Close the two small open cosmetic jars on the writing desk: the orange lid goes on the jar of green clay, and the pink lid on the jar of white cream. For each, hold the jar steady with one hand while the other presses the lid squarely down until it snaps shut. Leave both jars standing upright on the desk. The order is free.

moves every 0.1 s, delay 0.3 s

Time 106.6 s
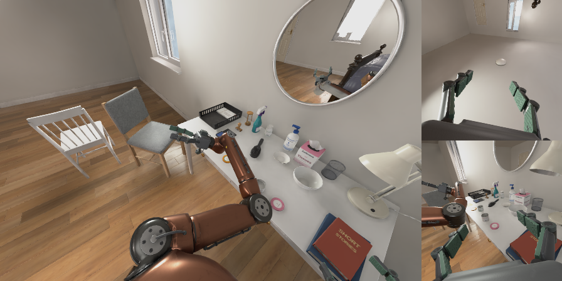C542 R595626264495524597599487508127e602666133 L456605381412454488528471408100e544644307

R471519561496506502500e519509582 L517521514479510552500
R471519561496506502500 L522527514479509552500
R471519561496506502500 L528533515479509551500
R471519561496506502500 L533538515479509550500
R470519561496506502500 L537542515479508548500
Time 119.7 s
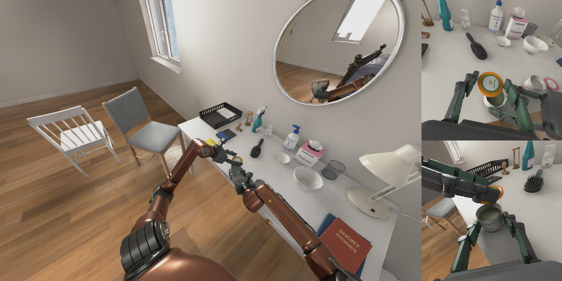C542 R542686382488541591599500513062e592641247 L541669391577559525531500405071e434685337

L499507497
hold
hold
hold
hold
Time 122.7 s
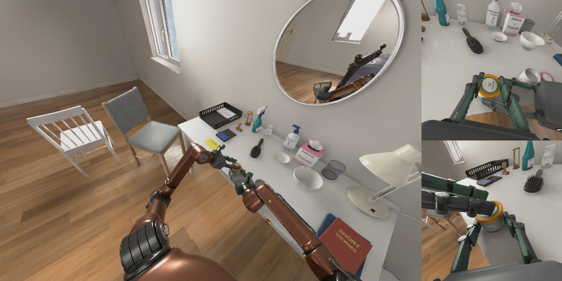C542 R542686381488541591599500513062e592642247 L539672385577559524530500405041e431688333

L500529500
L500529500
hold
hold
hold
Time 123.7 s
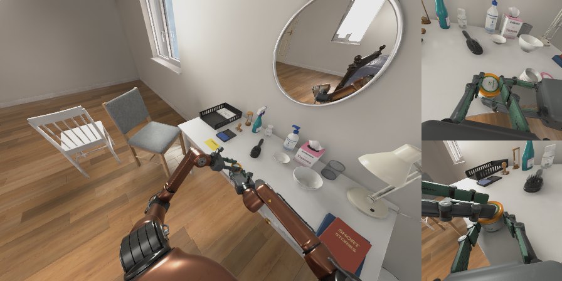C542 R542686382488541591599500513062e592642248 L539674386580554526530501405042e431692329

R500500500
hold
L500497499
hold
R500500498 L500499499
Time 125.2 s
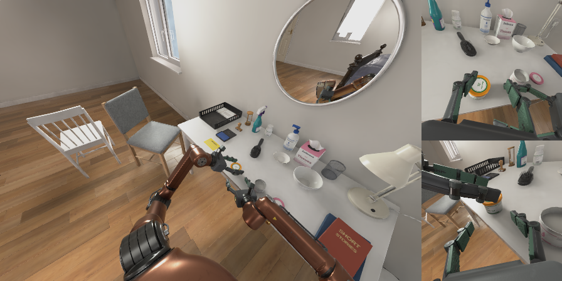C543 R540682360492545589600500509101e601645236 L540666376580555524528500404082e431689331

R547491453496504500500e532482453 L513505476501502497500
R554493459495504500500 L513506476501502497500
R558495464495504500500 L513506476500501497500
R560496467495504500500 L513506476500501497500
R561498469496505500500e521477452 L513507477500502497500
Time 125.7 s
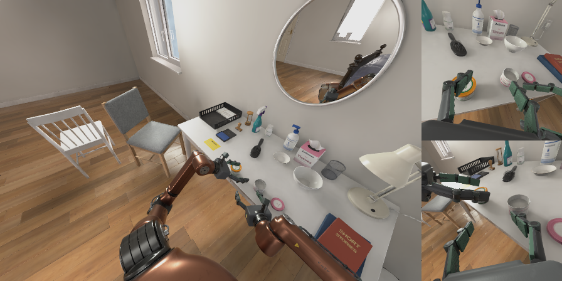C543 R552677338498549587600500502101e614642220 L546668367583552523526501404100e433693327

R561499470496505500500e518476453 L513506477501502496500
R556500471496504500500e515477455 L511507479
R550501473497504500500e511480459 L510506480501501497500
R539501477497503500500e508484467 L508505484
R529500482 L506504488500501498500
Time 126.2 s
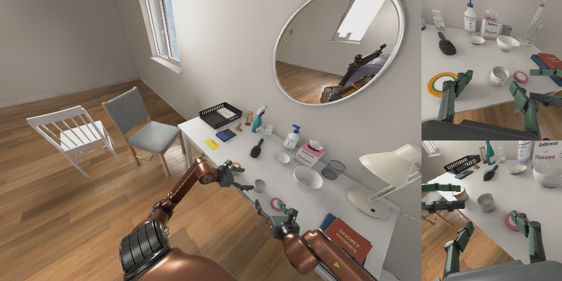C542 R576676325503554584600500496101e623633201 L551671358585548521524500403100e435698321

R517500489 L503502493
R509500494499501500500
hold
hold
hold
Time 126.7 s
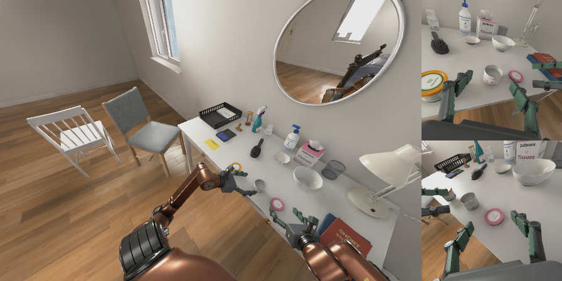C542 R589676318506556582600500493101e627627188 L553672353587545521524500403100e435701316

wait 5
L500500500
hold
hold
R500504509500500500491 L508509501501500499486
R501509518 L516517502501500498485
R502515527 L525527503
R503517530 L529530504501500497500
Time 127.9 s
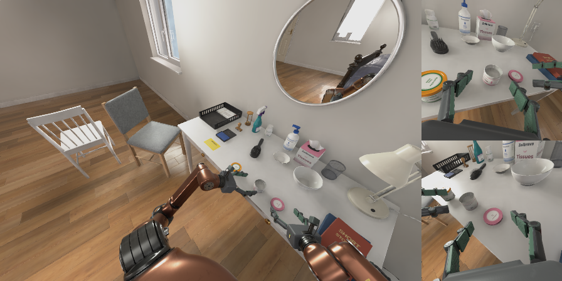C542 R590677317506557582600500492100e627627187 L554673353587545521523500403100e435701316

R502518527501500500500 L528528504
R502517521e494511519 L525523503501501497500
R501515514 L519516503
R501510508 L513510502
R500506504 L507505502500500499500
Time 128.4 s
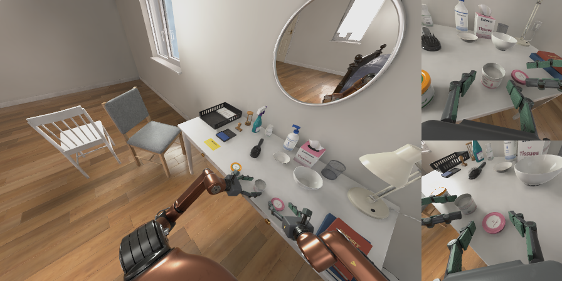C542 R590682327506557582600500492092e625631195 L563683354588542521523500403085e439704311

hold
R500501500
R500500499500500500476 L500500499500500500473
hold
hold
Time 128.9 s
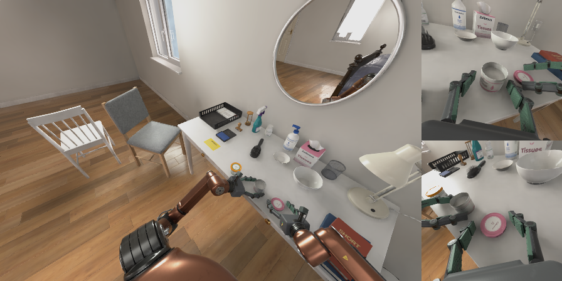C542 R591686330506556582600500492092e624634198 L568686355589541521522500403085e441705310

hold
hold
hold
hold
L500500500
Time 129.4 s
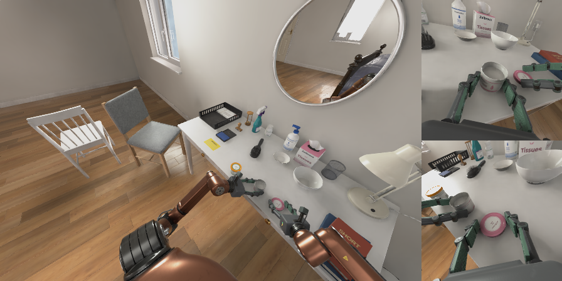C542 R591686330506556582600500492072e624634198 L568686355589541521522500403061e441705310

L500501500
Le502502496
hold
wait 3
R498486502500499500500
R495472505500498500500
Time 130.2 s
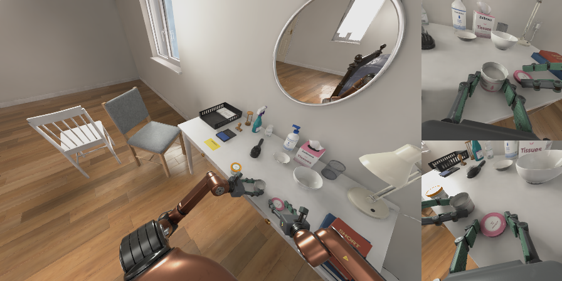C542 R591686330506556582600500492071e624634198 L568686355589541521522500403061e442705309

R488457515500496500500e501470515
R479452525500495500500
R469456538500494500500
R462465546500494500500
R461480547500494500500e481489551
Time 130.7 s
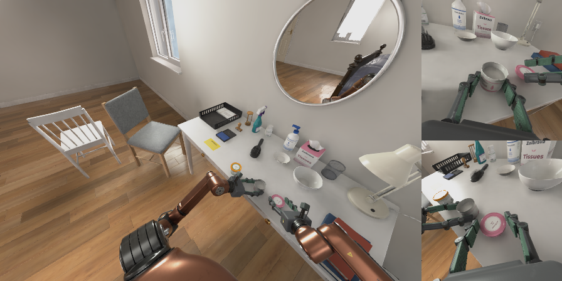C542 R589678333504556583600500495071e624630200 L568686355589540521522500403061e442705309

R465493543500494500500
R473506532501495500500
R482515521
R490517511501498500500
R495515505
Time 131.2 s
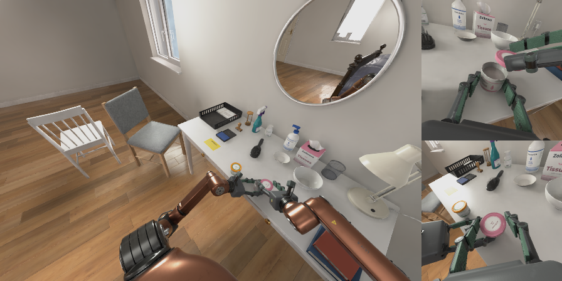C542 R575668350497557582600500503071e619622217 L568686355589540521522500403061e442706309

R498509502
hold
hold
hold
hold
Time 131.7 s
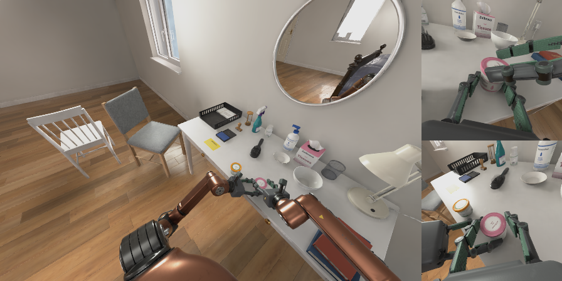C542 R572673354495556583600500506071e616626223 L568686355589540521522500403061e442706309

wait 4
R501500499
R501501499
R501504499
R500506500
R500506500
R500504500500499500514
hold
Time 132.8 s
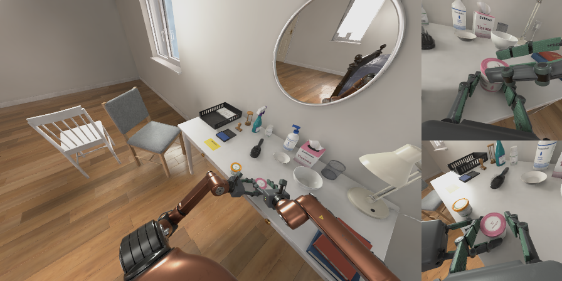C542 R572674354495556583600500506071e616627223 L568686355589540521522500403061e442706309

hold
hold
R500498500
R500491499
R500484498500500500490
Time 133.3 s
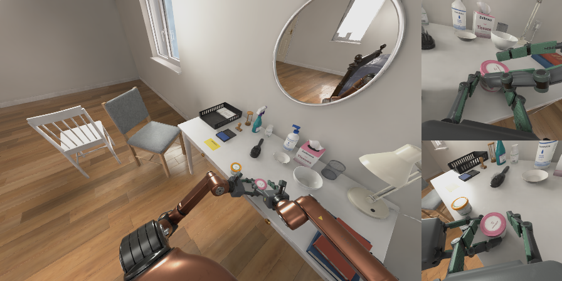C542 R572675354495556583600500506086e616627223 L568686355589540521522500403061e442706309

R499484498
R499489499500500500474
R499497500
R500502500500500500473
R500507500
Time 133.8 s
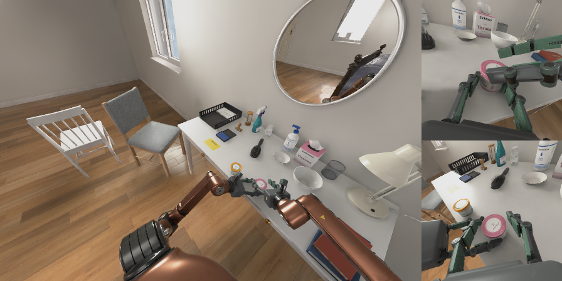C542 R572672353495556583600500506078e616626222 L568686355589540521522500403061e442705309

R500511500e499503501
R500517500
R500522500
R500528499
R500534499
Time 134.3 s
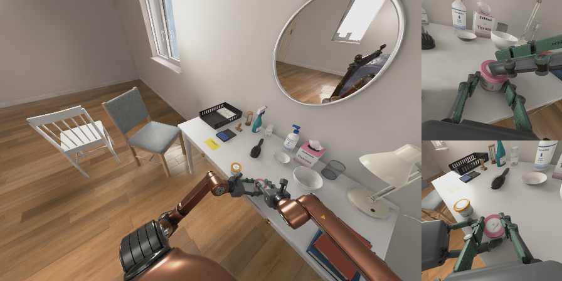C542 R572673353495556582600500506043e616626222 L568686355589540521522500403061e442706309

R500534499
R500534500495501500497
R500534500494501500508
hold
hold
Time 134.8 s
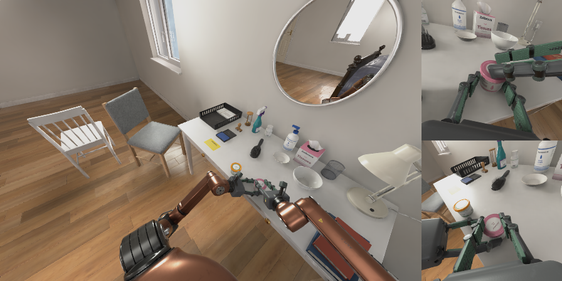C542 R572674354495552585600500507043e617630222 L568687356589541521523500403061e443706310

hold
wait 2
R501524500
R501514500
R500501500e499484507
R500490500494500500519e500479506 L500501500500500500523
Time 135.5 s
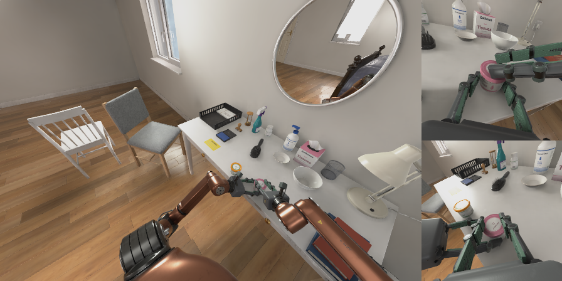C542 R572674354495551586600499506043e617631222 L568687356589541521523500403061e443706310

R500487500
hold
hold
hold
hold
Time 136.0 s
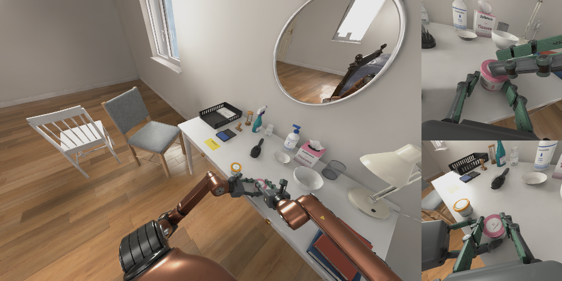C543 R571672353495556583600500506047e616625222 L567687355589541521523500403066e442705309

R500499498 L498500500
R500489491 L492496498
R501479482500500500514 L484490496
R501470472 L472477493
R502466464500500500527 L464465491500500500506
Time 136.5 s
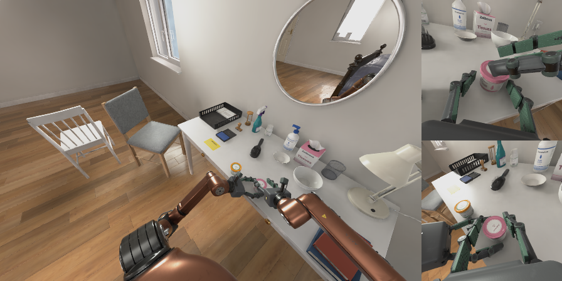C542 R572670353495557582600500506063e616623222 L567686355589541521523500403084e442706309

R502468462 L462458491
R502471465e512479471 L466457491
R501477471 L473464493
R501482479 L480473495
R500489487 L487484497
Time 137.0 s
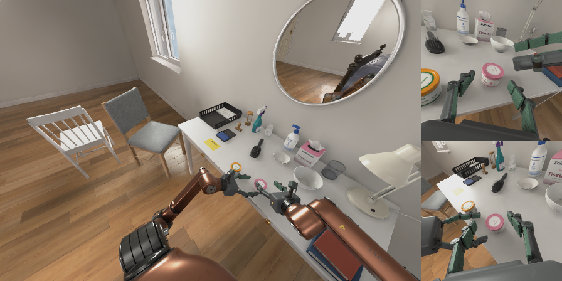C542 R572658341495556583600500506089e621618214 L556675352589540521523500403090e435703311

hold
L498497499
hold
hold
hold
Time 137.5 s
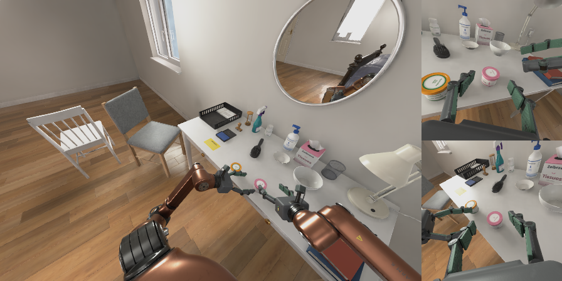C542 R573653334495556582600500506090e623613207 L549667351589541521523500403090e432700315

hold
hold
hold
hold
hold
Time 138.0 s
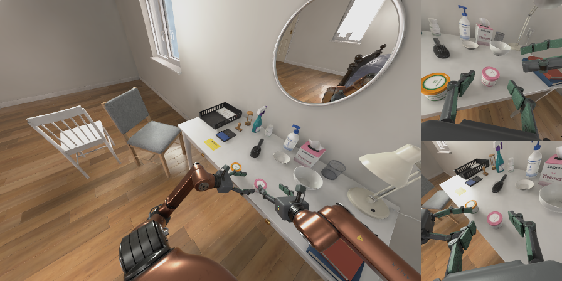C542 R573653334495557582600500506090e623613207 L549667350589541521523500403090e432700315

hold
hold
hold
hold
hold
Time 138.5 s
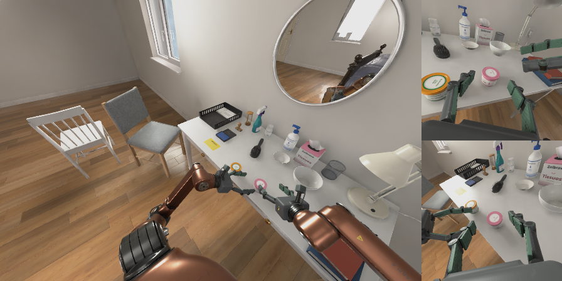C542 R573653334495557582600500506090e623613207 L549667350589541521523500403090e432700315

done
